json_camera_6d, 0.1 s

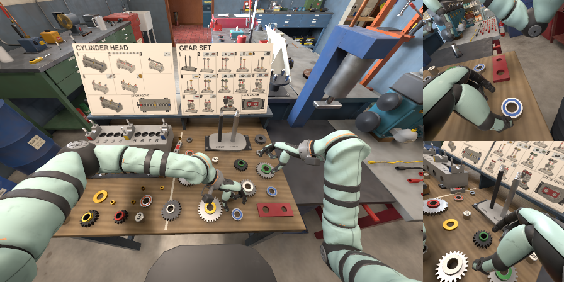R 192 75 489, -47 71 53, -36 -70 62, 37, tips 13 5 105, 12 73 105, 5 37 62. L 83 218 481, 18 92 34, -93 27 -24, 33, tips 12 -8 104, 13 -71 105, 5 -37 62. Base. Head -1 41. Camera 549, 0 -66 -75
{"right": {"position": [0.192, 0.075, 0.489], "rotation": [-0.805, -0.101, -0.585, -0.362, -0.698, 0.618], "gripper": 0.037, "thumb": [0.013, 0.005, 0.105], "index": [0.012, 0.073, 0.105], "middle": [0.005, 0.037, 0.062]}, "left": {"position": [0.083, 0.218, 0.481], "rotation": [0.314, 0.273, -0.909, -0.932, 0.270, -0.241], "gripper": 0.033, "thumb": [0.012, -0.008, 0.104], "index": [0.013, -0.071, 0.105], "middle": [0.005, -0.037, 0.062]}, "base": [0.000, 0.000, 0.000], "head": [-0.022, 0.720]}

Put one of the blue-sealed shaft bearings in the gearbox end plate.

{"right": {"position": [0.193, 0.075, 0.489], "rotation": [-0.805, -0.101, -0.585, -0.362, -0.698, 0.618], "gripper": 0.037, "thumb": [0.012, 0.005, 0.104], "index": [0.012, 0.074, 0.105], "middle": [0.005, 0.037, 0.062]}, "left": {"position": [0.085, 0.232, 0.486], "rotation": [0.310, 0.275, -0.910, -0.934, 0.265, -0.238], "gripper": 0.033, "thumb": [0.012, -0.008, 0.104], "index": [0.012, -0.071, 0.105], "middle": [0.005, -0.037, 0.062]}, "base": [0.000, 0.000, 0.000], "head": [-0.023, 0.720]}
